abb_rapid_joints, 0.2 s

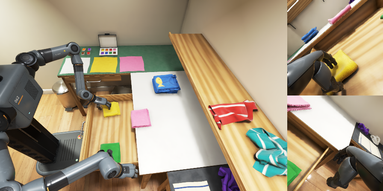R joints 41 72 -55 90 65 -51 33, 627 -396 804, -17 1 -99, 99 -2 -17, 55, tips 17 11 123, 27 82 125, 6 83 124, -16 82 121. L joints 70 59 -122 118 -3 -58 126, 480 139 708, 11 0 -99, -99 1 -11, 56, tips 17 -10 123, 27 -83 124, 6 -82 125, -13 -40 66. Torso joints 601. Base. Camera 656 -577 1721, 14 62 -77, 99 -15 5
T_ROB_R: MoveAbsJ [41.3,72.4,-55.4,90.0,65.3,-50.6,33.3], vmax, fine, tool0;
T_ROB_R: g_MoveTo 55.3;
T_ROB_R: Set_thumb [17.0,10.8,123.5];
T_ROB_R: Set_index [26.8,82.5,124.9];
T_ROB_R: Set_middle [5.6,82.7,124.5];
T_ROB_R: Set_ring [-15.8,82.4,120.8];
T_ROB_L: MoveAbsJ [70.2,59.0,-122.3,117.7,-2.9,-58.2,126.4], vmax, fine, tool0;
T_ROB_L: g_MoveTo 55.7;
T_ROB_L: Set_thumb [16.5,-10.4,123.3];
T_ROB_L: Set_index [26.9,-83.0,124.2];
T_ROB_L: Set_middle [5.6,-82.3,125.0];
T_ROB_L: Set_ring [-13.1,-40.0,66.4];
Set_torso [600.8];
Set_base [0.0,0.0,0.0];

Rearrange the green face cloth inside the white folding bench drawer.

T_ROB_R: g_MoveTo 55.0;
T_ROB_R: Set_thumb [16.9,11.1,123.5];
T_ROB_R: Set_index [26.6,82.4,124.9];
T_ROB_R: Set_middle [5.6,82.5,124.7];
T_ROB_R: Set_ring [-16.0,83.1,121.4];
T_ROB_L: MoveAbsJ [70.5,59.4,-122.3,118.4,-2.8,-58.4,126.1], vmax, fine, tool0;
T_ROB_L: g_MoveTo 56.0;
T_ROB_L: Set_thumb [16.4,-10.8,123.0];
T_ROB_L: Set_index [26.6,-83.7,123.9];
T_ROB_L: Set_middle [5.6,-82.2,125.0];
T_ROB_L: Set_ring [-13.3,-40.3,65.8];
